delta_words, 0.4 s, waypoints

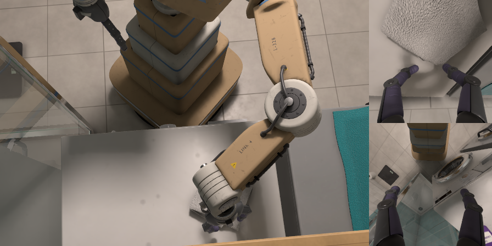R -204 868 450, 0 100 0, 76 0 -65, 126, tips 0 -74 146, 0 74 147. L 111 1034 -11, 17 95 -24, 92 -7 38, 50, tips 0 34 146, 0 -33 146. Camera 1935, 0 97 24, 100 0 0

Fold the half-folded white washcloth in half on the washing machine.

R right 0 tipaway 0 L left 1 down 3 ccw 2 open 1t500500500i500500500
